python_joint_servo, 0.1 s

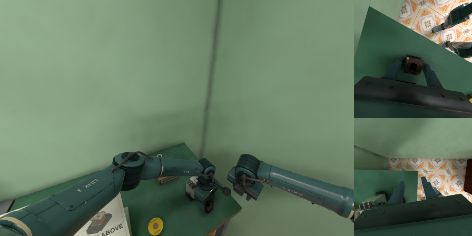R joints 70 32 -90 94 -125 83 -79, 509 -159 921, 25 -17 -95, -57 -82 -1, 44. L joints 67 2 -100 55 -93 64 108, 481 -30 823, -10 -15 -98, -82 57 0, 58. Torso joints 493. Base. Camera 118 22 1449, 86 21 -47, 24 -97 0
right.servo_j([1.225, 0.565, -1.576, 1.638, -2.183, 1.444, -1.387])
right.gripper.move(0.044)
left.servo_j([1.172, 0.043, -1.751, 0.959, -1.623, 1.125, 1.886])
left.gripper.move(0.058)
torso.move(0.493)
base.move(0.000, 0.000, 0.000)

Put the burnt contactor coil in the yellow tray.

left.gripper.move(0.020)
